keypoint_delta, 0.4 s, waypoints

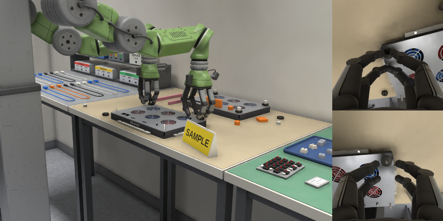R 109 329 1193, -1 100 -3, 63 -2 -77, 31, tips 19 -24 147, 18 24 147, -18 24 146, -18 -24 147. L -70 336 1399, -3 100 2, 42 3 -91, 9, tips 21 11 144, 18 -14 145, -18 -5 145, -18 4 145. Base. Camera 382, 0 26 97, 100 -1 0

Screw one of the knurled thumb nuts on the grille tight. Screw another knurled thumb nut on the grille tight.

R502500498497501489507501512t500500500i500500500m500500500r500499500 L499505500494499506502500489t497472483i500541471m500540467r500460467 B500500500
